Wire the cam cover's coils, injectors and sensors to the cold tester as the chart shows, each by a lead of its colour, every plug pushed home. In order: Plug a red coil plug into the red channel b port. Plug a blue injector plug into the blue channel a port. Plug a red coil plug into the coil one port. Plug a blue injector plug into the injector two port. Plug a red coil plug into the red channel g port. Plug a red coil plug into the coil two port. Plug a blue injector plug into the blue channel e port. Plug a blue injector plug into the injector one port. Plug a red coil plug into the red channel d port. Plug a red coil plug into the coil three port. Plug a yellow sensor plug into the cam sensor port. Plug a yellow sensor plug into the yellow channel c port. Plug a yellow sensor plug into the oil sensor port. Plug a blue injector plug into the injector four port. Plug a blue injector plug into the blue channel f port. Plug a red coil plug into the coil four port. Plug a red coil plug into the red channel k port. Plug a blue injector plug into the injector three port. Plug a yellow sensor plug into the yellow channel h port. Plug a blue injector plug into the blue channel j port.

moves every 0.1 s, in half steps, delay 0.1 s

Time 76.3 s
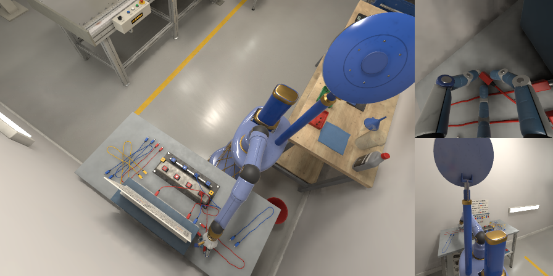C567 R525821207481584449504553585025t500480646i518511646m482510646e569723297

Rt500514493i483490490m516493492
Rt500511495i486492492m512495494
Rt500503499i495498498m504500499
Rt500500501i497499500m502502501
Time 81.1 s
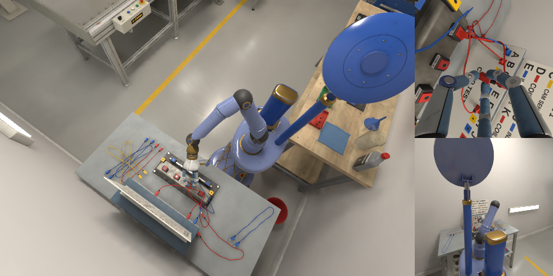C567 R500774294498557418472421445016t500482647i515505649m490509648e557688378

R490558522494490528500
R494552510496492520500
R496544502
R498538498502500504500
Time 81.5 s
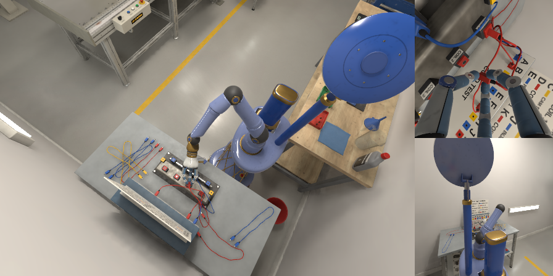C567 R498786298494552415492415449016t500482647i515505649m490509648e548697389

R500522498
hold
hold
hold
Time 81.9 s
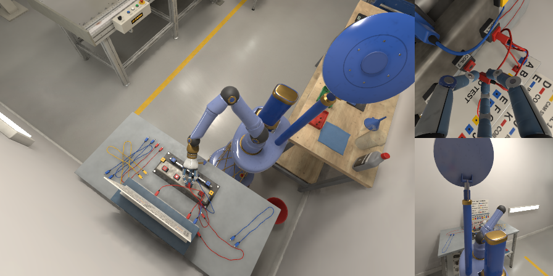C567 R498790297494552415493415448016t500482647i515505649m490509648e544701391

hold
hold
R498500500
hold
hold
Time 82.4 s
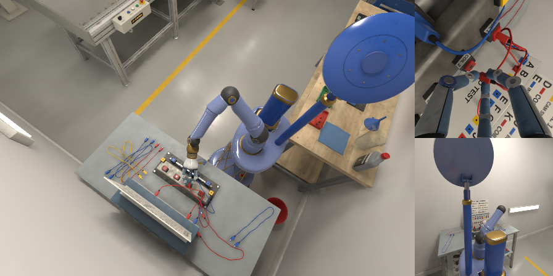C567 R498790297494553415493415448016t500482647i515505649m490509648e544701391

hold
R498504502500500486500
R496510504502500472500
R496512502504500468500
R498510502504500470500t500501499
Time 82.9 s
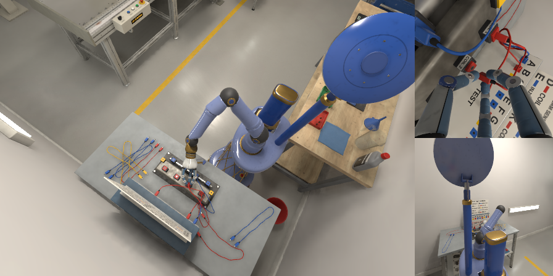C567 R497791298499554416484417447016t500482647i515505649m490510648e543701388

R500504500504500480500
R500500500
hold
hold
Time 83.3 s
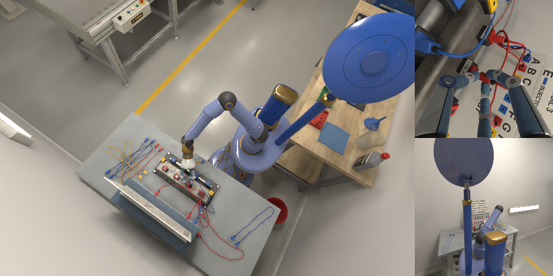C567 R497792298507555417471422445015t500483646i515505649m490510648e541702384

R500502498
R500506498
R500506498
R500506500
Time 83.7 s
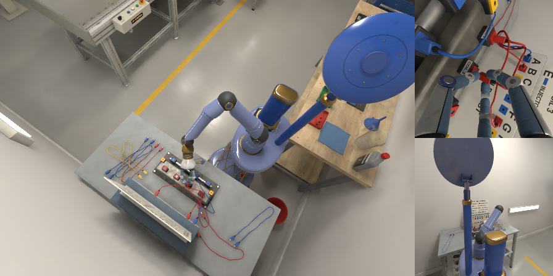C567 R497793298507555417472421445015t500483646i515505649m490510648e541702384

R500508500
R500510500
R500512500
R500510500
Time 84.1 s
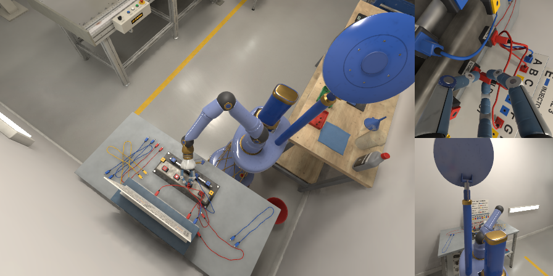C567 R497794298507555417472421445016t500483646i515506649m490511648e540703384

R500506498500500500500
R498506498t500499501
Rt500498502
Rt500497503
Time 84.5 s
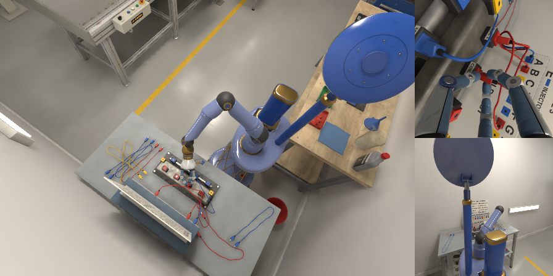C567 R497795298507555417472421445015t500484646i515506649m491512648e539704385

Ri489498496m508496496
R500504498502500500500t500499500i496499499m503499499
R500502496506500500500t500499499i501500500m500501500
R500496492514500498500t500497499i501501500m499501500
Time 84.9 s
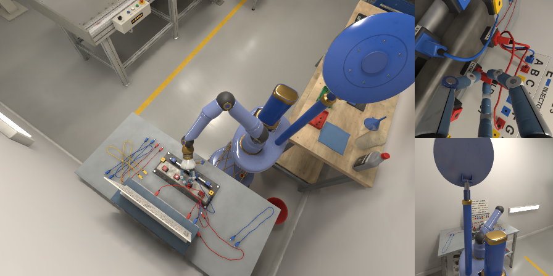C567 R497795298507555417471421445015t500485647i516506649m491512648e539704385

R500488488522500496500t500496500i501501500m498501500
R502478486526500496500t500496500i502502499m498501499
R502472488524500498500i503503499m497501499
R500480492514500498500t500500499m498501500
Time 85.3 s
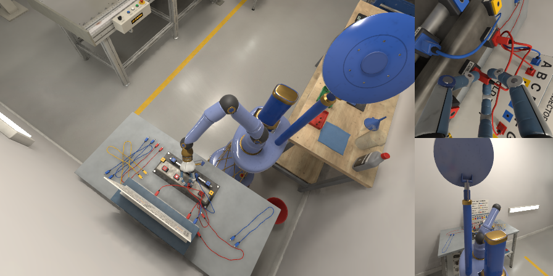C567 R498793296509566426470431435020t500482646i517506649m489514648e543698376

Rt500502500i502502500m496500500
Ri500502499m496498500
Rt500501501i498501499m497497499
R502498500
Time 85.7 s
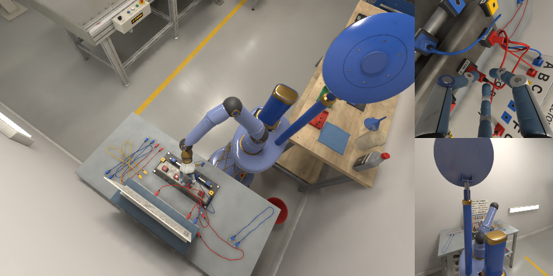C567 R498791296509571430469435430024t500482646i520509648m485514648e546695372

R502498500
R504496498
hold
hold
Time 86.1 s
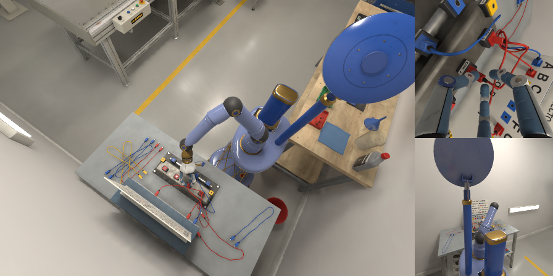C567 R498790296509571430469435430023t500482646i518510648m484511647e546695372

hold
Rt500496500i488494496m510492496
Rt500495500
Rt500494500i488494496m510492497
Rt500499500i489494495m510493496
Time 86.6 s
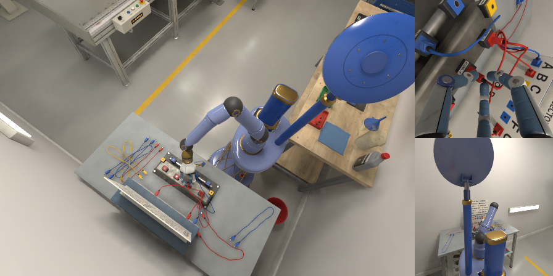C567 R498790295509571430469435430014t500479646i511506645m490507645e546695372

Rt500502500i488494495m510494496
Rm511494495
Ri488497495
Rt500504499
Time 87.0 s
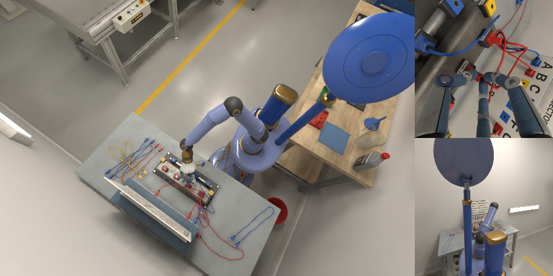C567 R498790296509571430469435431011t500478647i509503646m491504646e546695372

Rt500506499
Rt500507498
hold
Rt500500499
hold
R500502500
R498504502
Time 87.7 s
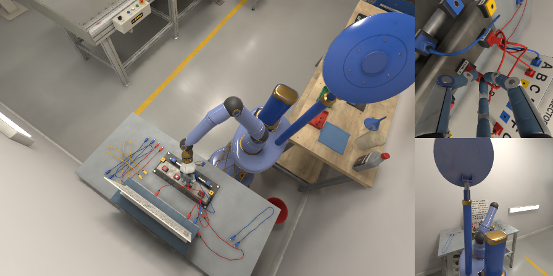C567 R498790296509571430469435430011t500479646i509503646m491504646e546695372

R498506502t500502499
R500508502t500504499
R500512500502500500500
R500514500
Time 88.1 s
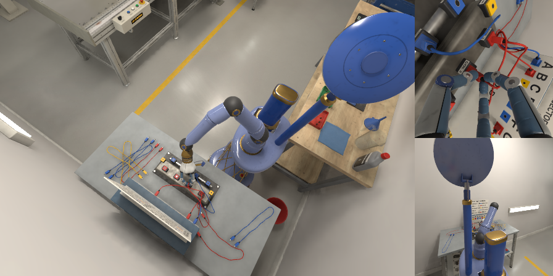C567 R498790296509571430469435431010t500480646i509503646m491505646e546695372

R500516500
R500516500
R502516498
R502514498
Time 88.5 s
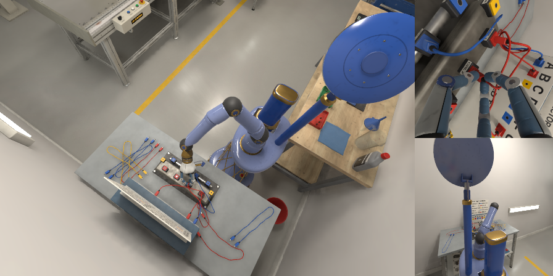C567 R498791296509571430470435430010t500482646i509504646m492506646e545696372

Rt500497501
R502512498t500495502
Rt500494503m508491495
Rt500496502
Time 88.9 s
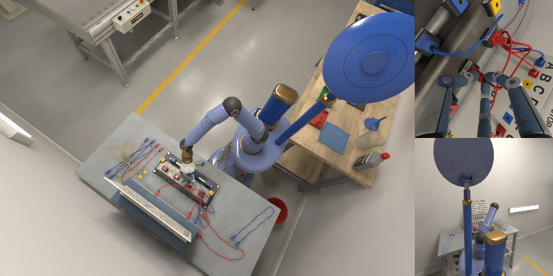C567 R498792296509571430470435430011t500480646i510505646m493508646e545696372

Rt500503500i505504500m492501501
R502508498t500499499i513509500m483505501
R502504498t500495498i519512499m477508500
R502496500t500493499i514508500m477507500
